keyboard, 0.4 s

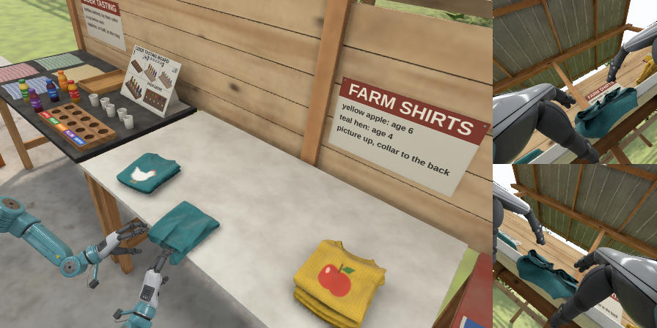R -216 914 664, 32 31 89, 11 -95 29, 96, tips 15 -9 124, 22 102 125, 4 102 126. L -321 910 759, 86 31 42, -27 95 -14, 95, tips 15 8 124, 21 -101 126, 4 -102 126. Base. Camera 906, 3 60 80, 100 -4 0

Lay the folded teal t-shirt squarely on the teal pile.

R> d5 f1 w9 x1 L> d8 w5 x1
